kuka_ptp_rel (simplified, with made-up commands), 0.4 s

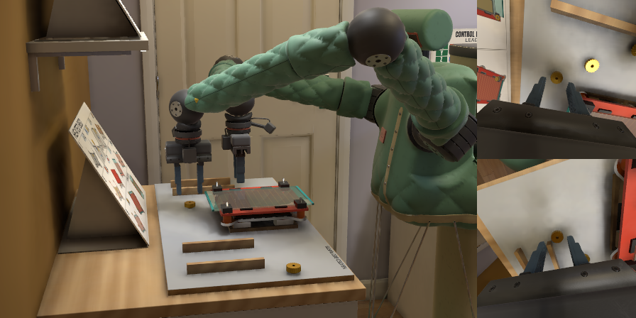R joints 103 13 -93 103 -78 87 -90, 643 176 62, 0 0 -100, 0 100 0, 42. L joints -47 140 41 102 119 -68 135, 785 277 62, 0 0 -100, -100 -3 0, 41. Torso joints 486. Base. Camera 872 1803 501, -13 -96 -23, -99 14 -1

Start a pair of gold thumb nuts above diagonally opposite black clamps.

R: PTP_REL {A1 -1.03, A2 -0.12, A3 -1.71, A4 0.37, A5 -1.41, A6 -1.73, A7 0.22}
L: PTP_REL {A1 -1.59, A2 0.23, A3 -0.82, A4 0.38, A5 -1.22, A6 2.13, A7 0.56}
SET_torso({t1 -1.0})
